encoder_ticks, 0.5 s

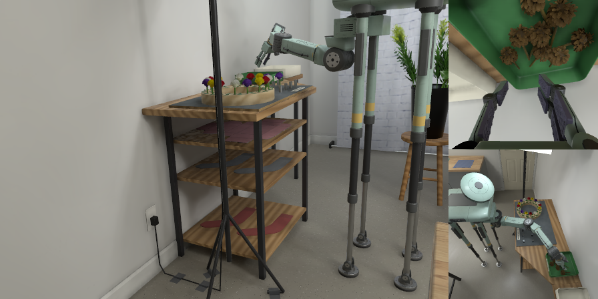R joints 14 103 87 54 -70 -77 -53, 855 -481 973, 57 -18 -80, 30 96 0, 56. Torso joints 598. Base. Camera -250 1804 1130, 51 -81 -28, -85 -52 -6
2208,3222,3034,2662,1252,1167,1450,56,598,0,0,2048

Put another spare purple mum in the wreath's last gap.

2046,3288,2977,2903,1147,1033,1330,56,598,0,0,2048
